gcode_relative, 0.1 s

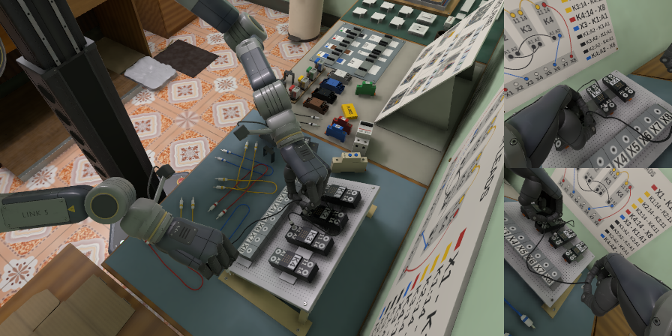R 544 -171 110, 40 3 -92, 87 28 39, 0, tips 18 39 107, 20 50 108, 6 45 62, -10 43 56, -22 42 51. L 605 21 104, 28 -37 -89, -90 23 -38, 0, tips 19 -38 103, 20 -50 105, 7 -45 63, -10 -43 56, -22 -42 51. Base. Camera 746 -315 734, -37 46 -80, 82 58 -5

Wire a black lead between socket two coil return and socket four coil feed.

T1 G91 G1 X0.4 Y0.1 Z-0.3
T2 G91 G1 X-0.3 Y-0.7 Z3.1 A0.0 B0.0 C0.0 S0.6
